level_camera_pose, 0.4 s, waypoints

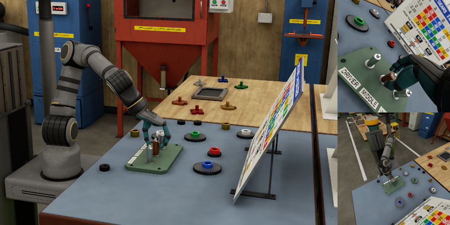R -33 507 1351, 0 100 0, 99 0 -16, 29, tips 13 18 105, 20 61 105, 6 60 105. Base. Camera 558, 0 29 96, 100 -1 0
R492627588500600500599500484029t500500500i500500500m500500500 B500500500

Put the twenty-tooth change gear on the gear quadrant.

R492622588500600500599500484030t500499500i500501500m500502500
